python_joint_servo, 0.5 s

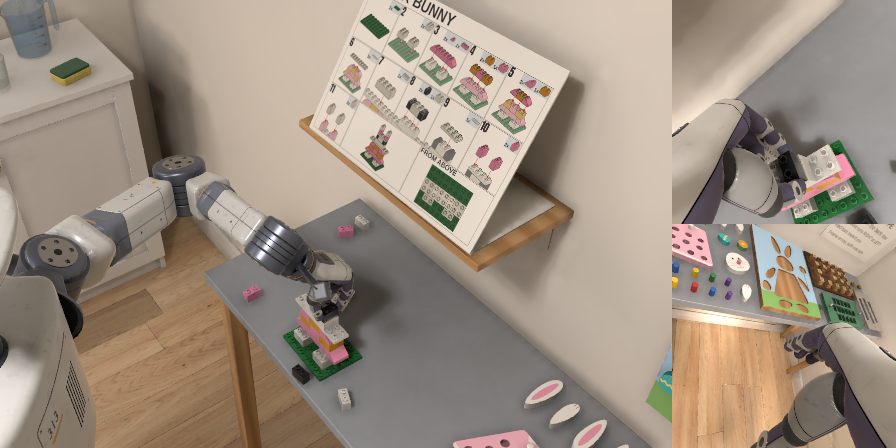R joints 68 62 -42 135 -112 102 -120, 444 -239 1027, 0 0 -100, 100 0 0, 96, tips 15 -12 123, 21 106 124, 4 106 125, -13 107 122, -28 104 102. L joints 63 62 -57 126 49 -105 82, 491 303 933, -5 1 -100, -84 -54 4, 15, tips 16 -25 124, 16 -65 126, 7 -45 63, -10 -43 56, -22 -42 51. Torso joints 621. Base. Camera 449 -612 1944, 4 75 -66, 100 -6 0
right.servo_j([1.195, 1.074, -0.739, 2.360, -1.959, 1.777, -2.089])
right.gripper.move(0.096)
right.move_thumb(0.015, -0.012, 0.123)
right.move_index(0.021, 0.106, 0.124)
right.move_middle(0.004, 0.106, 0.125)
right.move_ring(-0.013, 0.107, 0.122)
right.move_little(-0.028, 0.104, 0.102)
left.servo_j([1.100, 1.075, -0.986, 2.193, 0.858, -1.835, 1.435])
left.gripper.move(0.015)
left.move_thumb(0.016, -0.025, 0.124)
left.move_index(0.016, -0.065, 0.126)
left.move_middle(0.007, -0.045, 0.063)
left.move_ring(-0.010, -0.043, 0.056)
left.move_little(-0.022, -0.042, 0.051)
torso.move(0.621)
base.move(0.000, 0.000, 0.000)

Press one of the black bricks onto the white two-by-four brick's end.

right.servo_j([1.198, 1.067, -0.743, 2.354, -1.963, 1.780, -2.090])
left.servo_j([1.076, 1.077, -0.996, 2.190, 0.839, -1.813, 1.441])
left.gripper.move(0.000)
left.move_thumb(0.019, -0.049, 0.117)
left.move_index(0.019, -0.043, 0.117)
left.move_ring(-0.010, -0.044, 0.056)
left.move_little(-0.021, -0.042, 0.051)
